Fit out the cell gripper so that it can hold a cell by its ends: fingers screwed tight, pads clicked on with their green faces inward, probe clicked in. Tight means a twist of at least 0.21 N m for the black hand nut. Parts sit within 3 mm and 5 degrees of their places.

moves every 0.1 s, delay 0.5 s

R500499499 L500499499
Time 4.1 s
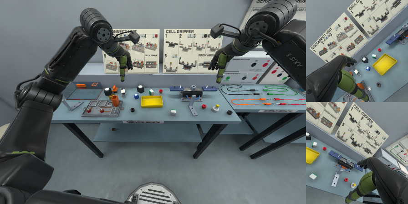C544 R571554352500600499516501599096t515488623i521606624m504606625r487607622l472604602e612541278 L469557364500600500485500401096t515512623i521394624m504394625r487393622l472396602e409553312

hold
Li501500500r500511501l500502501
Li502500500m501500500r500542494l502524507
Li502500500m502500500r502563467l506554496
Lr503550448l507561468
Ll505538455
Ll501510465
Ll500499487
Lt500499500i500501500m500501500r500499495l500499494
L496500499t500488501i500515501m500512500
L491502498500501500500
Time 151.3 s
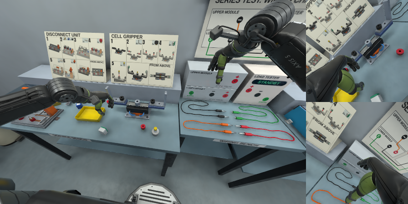C545 R570556351500600499516501599096t515488623i521606624m504606625r487607622l472604602e610541273 L440596338499600499463499407042t515482624i523425625m506425625r490460566l479461560e369549264

hold
hold
hold
hold
hold
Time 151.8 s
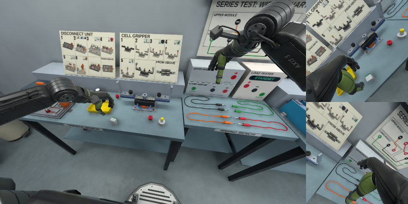C544 R571555353500600500516500599096t515488623i521606624m504606625r487607622l472604602e613542279 L441596340500600500463500407042t515482624i523425625m506425625r490460566l479461560e373550271

hold
hold
hold
L500502498
L500507497
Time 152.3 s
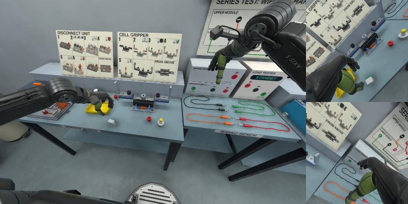C544 R571554352500600500516500599096t515488623i521606624m504606625r487607622l472604602e613541279 L440596339500600500463500407042t515482624i523425625m506425625r490460566l479461560e372550269

L500515497
L500521499
L500524500
L500523499
L500516498
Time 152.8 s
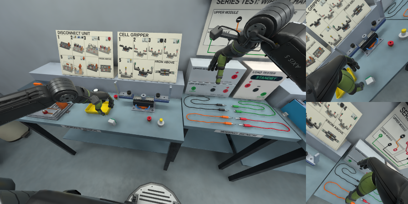C544 R571555352500600499516501599096t515488623i521606624m504606625r487607622l472604602e613541278 L440597339500600500463500407042t515482624i523425625m506425625r490460566l479461560e372550268

L500510498
L501505499
hold
hold
hold
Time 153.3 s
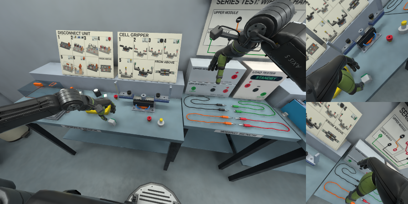C544 R571555352500600499516501599096t515488623i521606624m504606625r487607622l472604602e613541278 L440609339500600500463499407042t515482624i523425625m506425625r490460566l479461560e372552269

L500501498500499500500t500497500i500502500m500501500
L499504498t501488498i500506499m500505499r500500498l500500498
L499510498500499500500t500495500i500503500m500502500r499500500l500500499
L500515499t501487498i500507499m500506499r500500498l500500498
L500516499t499505501i500499500m500499501r500500501l500500501
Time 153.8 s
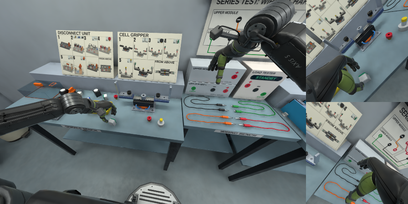C544 R571555352500600499516500599096t515488623i521606624m504606625r487607622l472604602e613541278 L440611339500600500463500407042t515482624i523425625m506425625r490460566l479461560e372552269

L500513499
L500509499501499500500
L501505499
hold
hold
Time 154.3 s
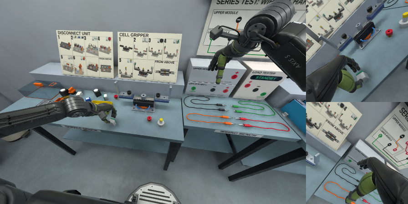C544 R571555352500600499516500599096t515488623i521606624m504606625r487607622l472604602e613541278 L440618339500600500464499407028t516473623i523430625m506429625r490460565l479461559e372553270

Lt500495500i500503500m500505500
hold
Li500504500m500505500
Lt500496500i500503500m500505500
Li500503500m500505500
Lt500497500i500503500m500505500
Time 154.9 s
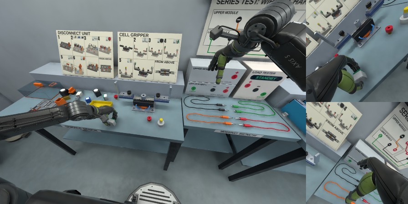C544 R571554352500600499516500599096t515488623i521606624m504606625r487607622l472604602e613541278 L440621339500600500465500406035t515479624i523428625m506428625r490460566l479461559e373554270

Lt500501500i500503500m500500499
Lt500501500i500504500m500499499
Lt501492498i500501499m500505498
L500496499t502479494i499506498m499511497r500499498l500500498
L500492499t503469489i498511496m499515494r500500497l501500497
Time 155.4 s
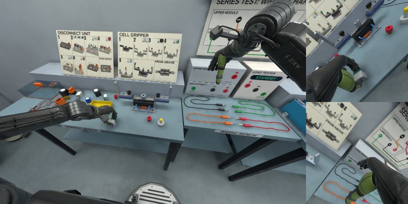C544 R571554352500600499516500599096t515488623i521606624m504606625r487607622l472604602e613541278 L440621339500600500465500406024t515473624i523434625m506435626r490460566l479461559e373554270

L501486499t503469488i498514495m499516493r500500497
L501482499t503471489r500500497l501499497
L500484499i499514496r500500497
L500489499t502471489r500500497l500500498
L501495499r500500497l500500498
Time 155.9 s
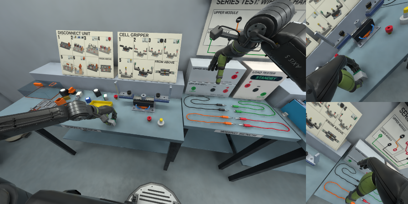C544 R571555352500600499516500599096t515488623i521606624m504606625r487607622l472604602e613541278 L440619339500600500465500406021t516471624i523435625m506436625r490459564l479461558e372554270

L501498499
Lr500499497l500499498
hold
L501498499500501500500
L501496500500503500500r499499499l500499499
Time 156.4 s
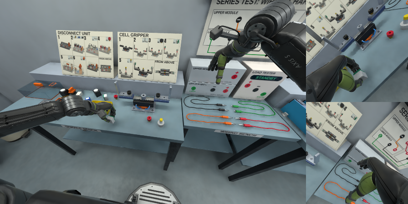C544 R571554352500600500516500599096t515488623i521606624m504606625r487607622l472604602e613541278 L440613339500600500465500406020t515471624i524435625m506436625r490460560l479460554e372553269

L503492503500506500500
L505485507500511500500
L507479511500517500500r500498499
L509473513501522500500
L510469515501526500500
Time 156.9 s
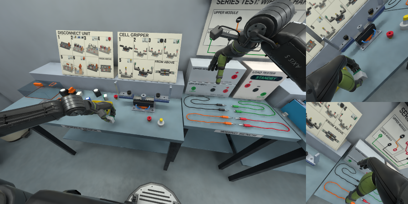C544 R571554352500600499516500599096t515488623i521606624m504606625r487607622l472604602e613541278 L440613340500600500463500407020t515471624i524436625m506436625r490459557l478459552e372553269

Re500501500 L510468516500527500500e510491521
L511468517500528499500
L511467517501528499500
L511468516501528500500
L511467516501528500500
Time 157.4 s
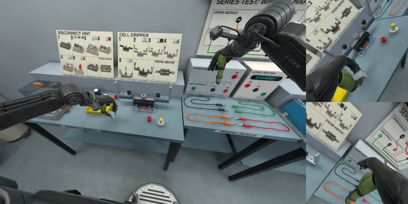C544 R571554352500600500516500599096t515488623i521606624m504606625r487607622l472604602e613541278 L444601346500600501434500425020t515471624i524436625m506436625r490457556l478458551e374551274

L511467516501528500500
L511468516501527500500
L511469515501527500500e533488533
L510471513500524500500e534484529
L508476511500519500500e533487526
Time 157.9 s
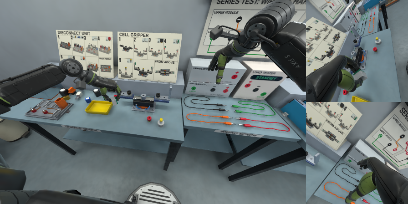C544 R571554352500600499516500599096t515488623i521606624m504606625r487607622l472604602e613541278 L449586354501600501407501464020t515471624i524436625m506436625r490457556l478458551e383547289

L506483507500514500500e526491518
R500498498 L504490503501509500500e517495512
L501495501
hold
hold
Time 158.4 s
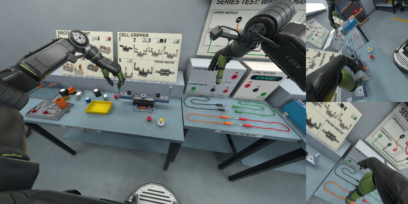C544 R571555352500600499516501599096t515488623i521606624m504606625r487607622l472604602e613541278 L455568363502600501401502514020t515471624i524436625m506436625r490457556l478458551e400540305

hold
B501501500
B508506500
B520515500
B530523500
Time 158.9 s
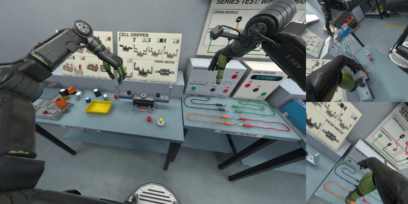C544 R571554352500600500516500599096t515488623i521606624m504606625r487607622l472604602e613541278 L456566364502600502403502522020t515471624i524436625m506436625r490457556l478458551e404539307

B535526500
B532524500
B522516500
hold
hold
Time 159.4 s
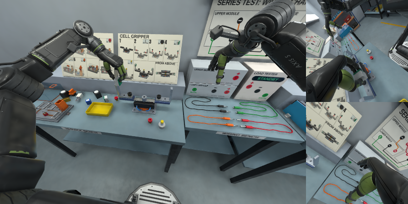C544 R570554353500600500516500599096t515488623i521606624m504606625r487607622l472604602e611542280 L455565365502600502403501522020t515471624i524436625m506436625r490457556l478458551e403539310

hold
L501498498500500500500t501471489m500517492
hold
hold
hold
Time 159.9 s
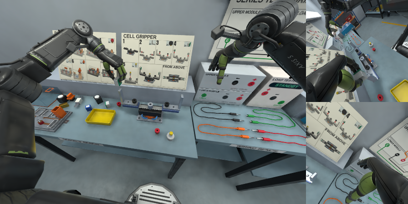C545 R571554350500600499516501599096t515488623i521606624m504606625r487607622l472604602e614541275 L456566363502600502403502522020t515471624i524436625m506436625r490457556l478458551e404539305

hold
hold
hold
L501502499
L500507499t504471489
